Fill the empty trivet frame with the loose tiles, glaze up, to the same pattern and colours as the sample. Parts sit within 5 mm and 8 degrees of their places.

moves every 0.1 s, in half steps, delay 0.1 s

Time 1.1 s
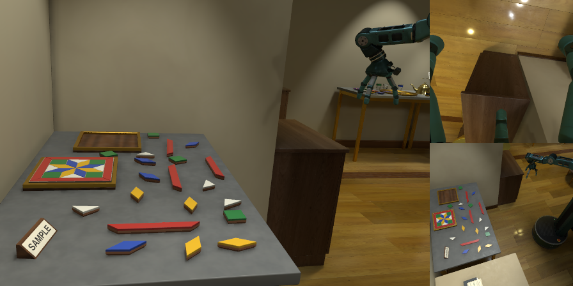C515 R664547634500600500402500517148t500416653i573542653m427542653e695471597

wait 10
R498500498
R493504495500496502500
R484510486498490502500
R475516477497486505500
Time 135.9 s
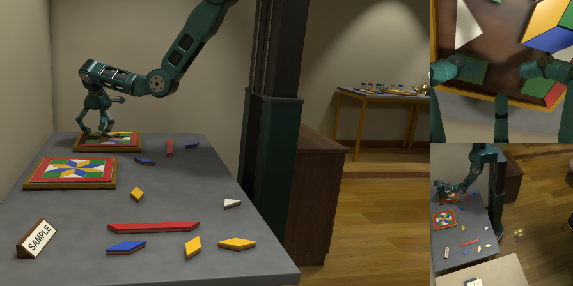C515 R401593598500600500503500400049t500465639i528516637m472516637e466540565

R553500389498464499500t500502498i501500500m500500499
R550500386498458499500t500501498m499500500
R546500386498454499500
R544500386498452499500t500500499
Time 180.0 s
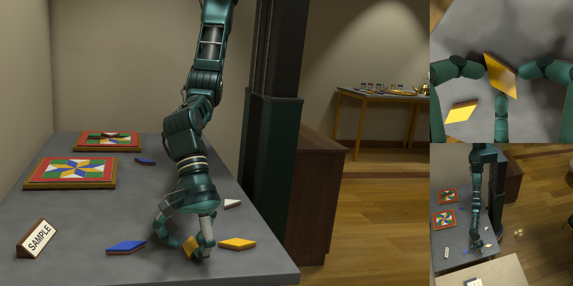C515 R496601424500600500452500588044t500470637i526515636m474515636e496532504

Rt500502499i497498499m503498499
Rt500499500i499499500m501499500
Rt500500499i496498498m503498498
Rt500504498i493496497m507496497
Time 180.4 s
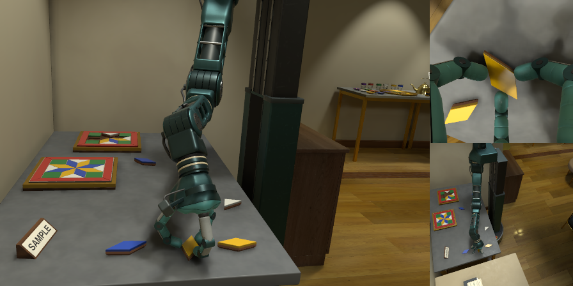C515 R496601424500600500452500588036t500473636i522513637m478513636e496532504

Rt500507497i490494495m510494495
Rt500506498i492495496m508496496
Rt500505498i491495495
hold
hold
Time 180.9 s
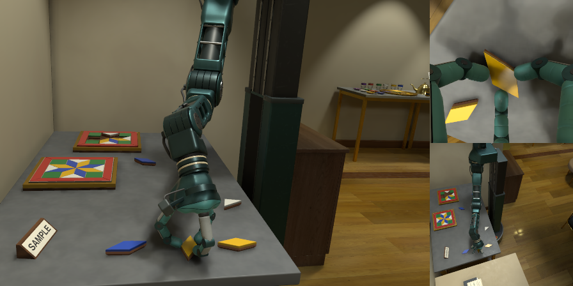C515 R496601424500600500452500588033t500475636i523513637m480512636e496532504

R500496500
R500488500t500504497i490494494
R500478500m507497496
R497472501m507497496
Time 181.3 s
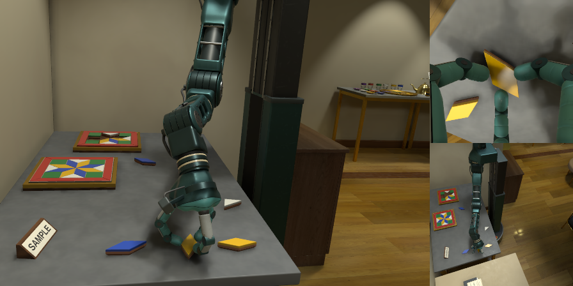C515 R496599424500600500452500588033t500475636i523513637m480511636e496532505

R494470513m507497496
R487472527500504500500
R474480551500508500500
R463486572500510500500
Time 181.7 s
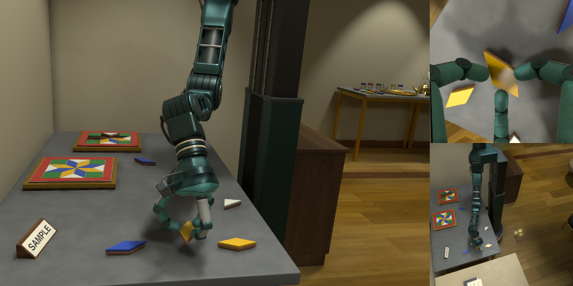C515 R493593430500600499454500589033t500475636i523513637m480511636e496537512

R453494590500512500500
R446498600502516501500
R443500604503520499500i489493493m507497496
R440500605502520501500i489493493m507498496
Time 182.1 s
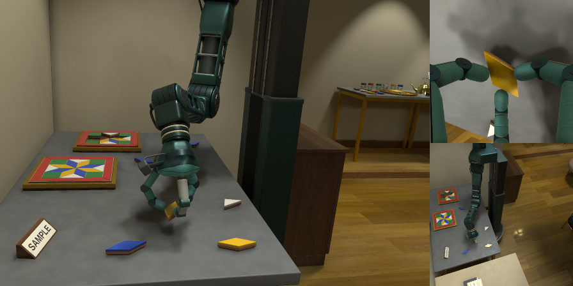C515 R482592452500600499466501594033t500475636i523513637m480511636e495545531

R440502605502522501500i489493493m507498496
R438502600502526501500i489493493m507498496
R423500587502530501500i489493493m507498496
R409500572502532501500i489493493m507498496
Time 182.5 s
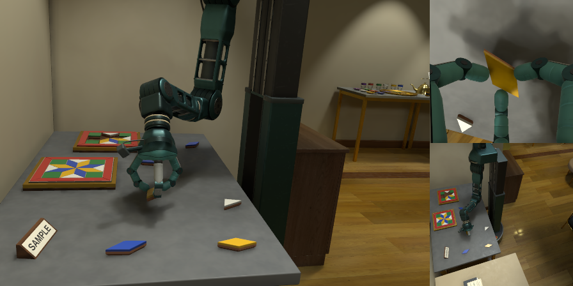C515 R467592473500600500484501599033t500475636i522513637m480511636e497549546

R402502566502532501500i489493493m507498496
R400502565502532501500i489493493m507498496
R403500570501534503500i489493493m507498497
R409500579501534503500m507498497
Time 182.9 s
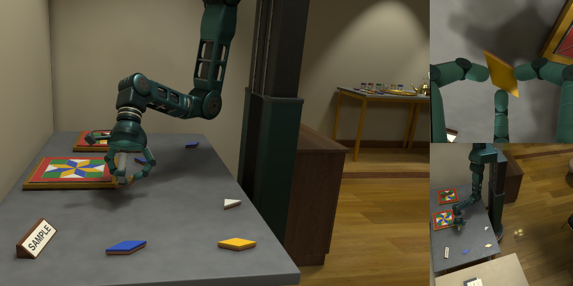C515 R446592489501600500509500600033t500475636i522513637m480511636e496549549

R416502587500534500500t500504498m507498497
R422500591500534500500m507498496
R428500597501534503500m507499496
R435500601501534503500m507499496
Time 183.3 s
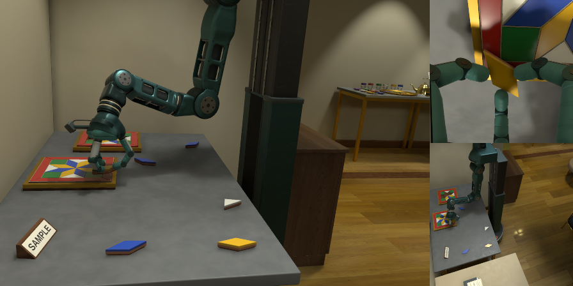C515 R429592509501600499535501594033t500475636i522513637m480511636e494549552

R444502606502534501500i489493492m507499496
R452500609502534501500i489493492m507499496
R461500613502534501500i489493492m507499497
R468500616502534501500i489493492m507499497
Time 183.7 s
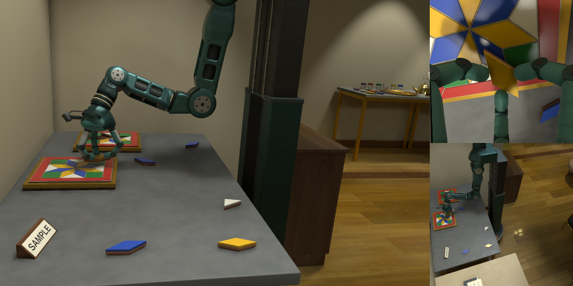C515 R419592533501600499558501582033t500475636i523513637m480511636e493549555

R478500619502534501500i489493492m507499497
R486500619502534501500m507499497
R489502618502534501500i489493493m507499497
R487502617502532501500i489493493m507499497
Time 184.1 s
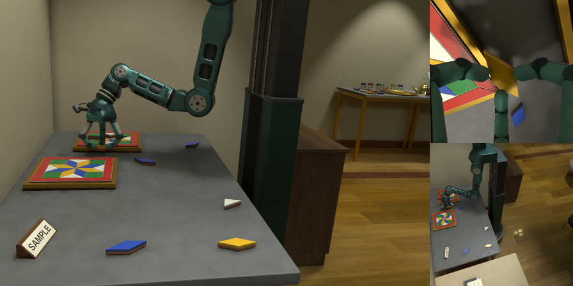C515 R416592559500600499577501564033t500475636i523513637m480511636e492549558

R473500615502528501500i489493492m507499497
R457500612503526499500i489493492m507499497
R449502610503522499500i489493492m507499497
R450504606502520501500i489493492m507500497
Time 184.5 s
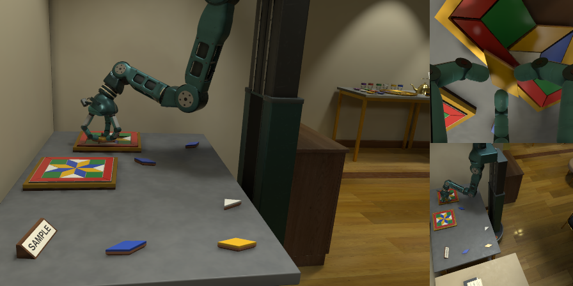C515 R408593584501600499588500548033t500475636i523513636m480511636e482546566

R457504598502516501500m507500497
R466506584502512501500i489493493m507500497
R475504559502510501500i489493493m507500497
R485504535m507500497
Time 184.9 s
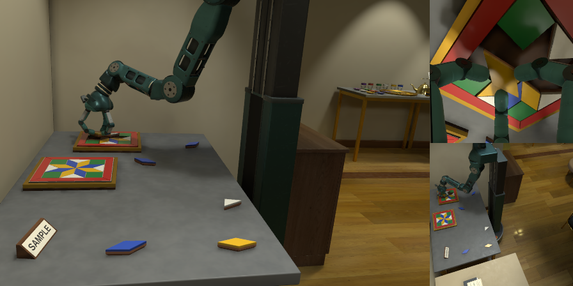C515 R400594603501600499593500538033t500475636i523513636m480511636e472542575

R493502515502502501500i489493492m507500497
Ri489493492m507500497
Ri489493492m507500497
Ri489492493m507500498
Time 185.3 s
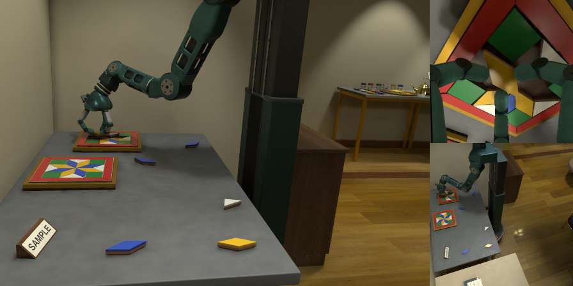C515 R399594604501600500593500537033t500475636i523513636m480511636e471541576

Ri489492493m507500497
R500502500i489492493m507500497
R499506502t500502499i492494495m504501498
R500510500500502500500i492494495m504501498
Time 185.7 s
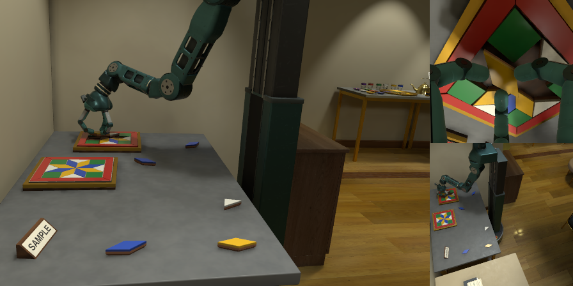C515 R399595604501600500593500537033t500475636i523513636m480511636e471541576

R498514499499504502500i492494495m504501498
R498516499500508500500i491494494m504501498
R496514501500514500500i491493494m504501498
R496508501i491493494m504501498
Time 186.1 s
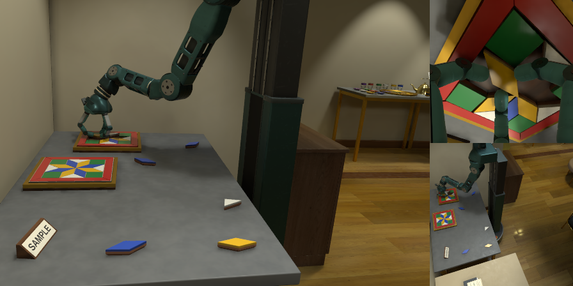C515 R398598604500600500595500531033t500474636i522513636m480512636e471541575

Ri491493495m505501499
Ri492494496m505501499
Ri492494495m505501498
Rt500502499i494495496m504501498
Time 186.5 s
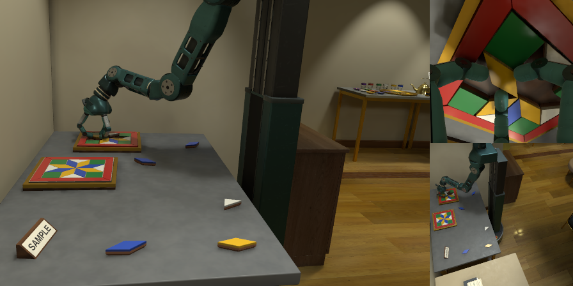C515 R398598604500600500595500530033t500474636i522513636m479512636e471541575

Rt500501500i498498499m501500500
Rt500499500i501500500m499500500
R500500500500502500500t500498500i501501500m499501500
Rt500497500i502501500m498501500
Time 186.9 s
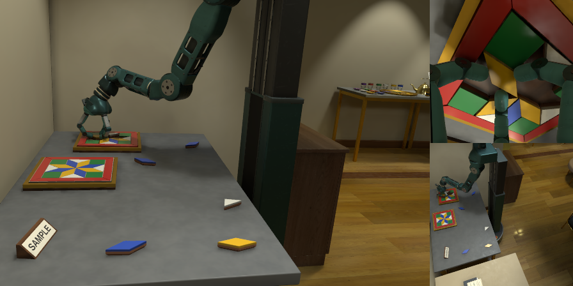C515 R398598604500600500596500530035t500473636i522513636m479512636e472541575

Rt500497500i503502500m497502500
Rt500497500i504503500m496502500
Ri504502500
hold
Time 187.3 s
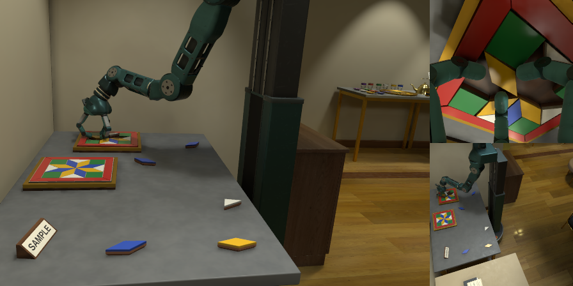C515 R398598604500600500596500529043t500470636i526515636m475514637e472541575

Rt500499500
hold
hold
R500484500t500498500i503502503m497502500
R503470499
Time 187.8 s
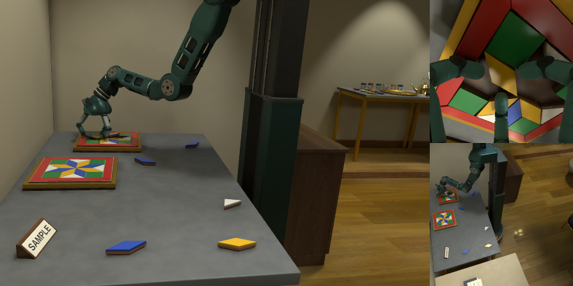C515 R398598604500600500596500529045t500469636i527516636m475515637e472541575

R509474490502498501500i501500500
R521486479500494500500i499499499
R538492459500488500500
R556496442500484500500
